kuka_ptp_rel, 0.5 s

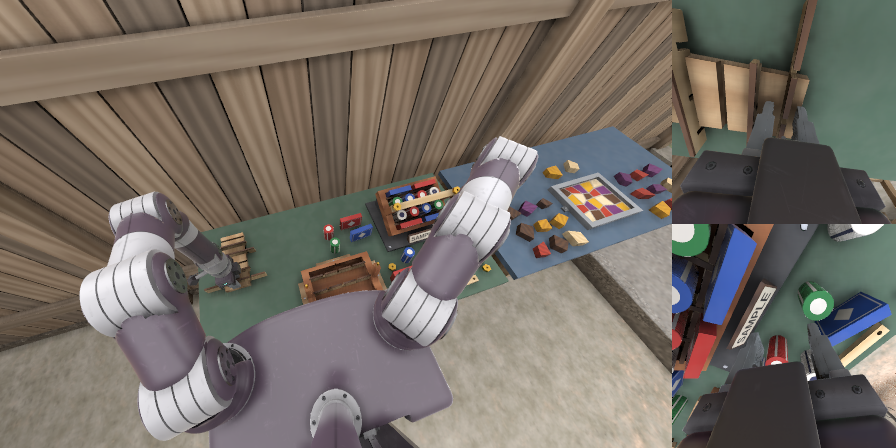R joints 54 56 19 82 0 22 -8, 313 -540 100, 0 0 -100, -72 -69 0, 57. L joints 9 51 42 83 1 5 -100, 393 239 34, -1 0 -100, -100 0 1, 27. Torso joints 883. Base. Camera 8 -23 904, 50 -16 -85, -31 -95 0

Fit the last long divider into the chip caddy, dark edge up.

R: PTP_REL {A1 -0.07, A2 0.03, A3 -0.03, A4 -0.05, A5 -0.07, A6 0.05, A7 0.13}
L: PTP_REL {A1 0.12, A2 0.08, A3 0.46, A4 -0.34, A5 2.08, A6 -0.48, A7 -2.19}
L: GRIP(0.0)
